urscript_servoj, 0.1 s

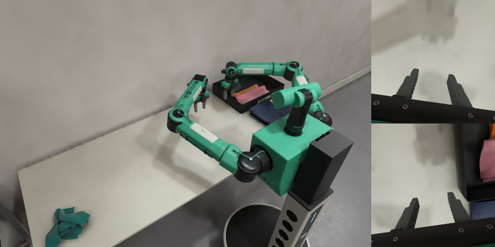R joints 107 31 -102 83 -75 89 -131, 669 -172 1014, -1 0 -100, 0 -100 0, 54. L joints 102 21 -95 78 100 -92 58, 669 72 1015, 0 0 -100, 1 -100 0, 54. Torso joints 575. Base. Camera -410 866 2039, 64 -40 -65, -56 -83 -3
servoj([1.8601, 0.5454, -1.7850, 1.4400, -1.3176, 1.5449, -2.2789]) # right
rq_move(131) # right
servoj([1.7757, 0.3587, -1.6505, 1.3577, 1.7540, -1.6013, 1.0043]) # left
rq_move(130) # left
set_torso([0.575])
set_base([0.000, 0.000, 0.0000])

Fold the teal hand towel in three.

servoj([1.7755, 0.3577, -1.6507, 1.3567, 1.7540, -1.6014, 1.0042]) # left
set_base([-0.004, 0.060, -0.0003])
